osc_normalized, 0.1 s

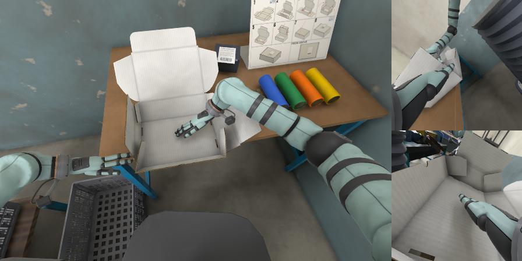R 442 -3 803, -30 -8 -95, 3 100 -10, 25, tips 47 87 62, 23 120 81, 4 129 86. L 301 276 820, 11 -28 -95, -37 88 -30, 25, tips 47 -87 62, 22 -120 82, 5 -130 84. Base. Head 2 50. Camera 140 3 1335, 53 2 -85, 3 -100 0

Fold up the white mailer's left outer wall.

[-0.004, 0.002, 0.001, 0.000, 0.000, 0.000, 0.76, 0.000, 0.000, 0.000, 0.000, 0.000, 0.000, 0.000, 0.000, 0.000, 0.010, 0.115, -0.070, -0.037, -0.019, 0.001, 0.36, 0.000, 0.000, 0.000, 0.000, 0.000, 0.000, 0.000, 0.000, 0.000, 0.001, -0.001, -0.001, 0.000, 0.000]
